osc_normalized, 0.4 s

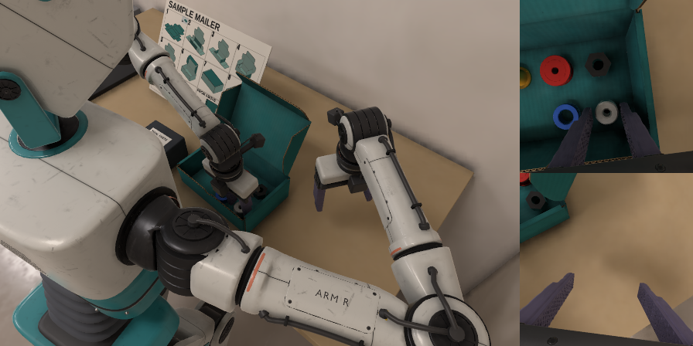R 382 -365 141, 18 0 -98, 63 -77 11, 100. L 314 -135 34, 14 -3 -99, -23 -97 0, 44. Base. Camera -92 -424 790, 54 31 -78, 49 -87 0

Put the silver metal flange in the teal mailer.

[0.000, 0.000, 0.000, 0.000, 0.000, 0.000, -0.56, 0.056, 0.243, 0.441, 0.000, 0.000, 0.000, 0.32, 0.000, 0.000, 0.000]
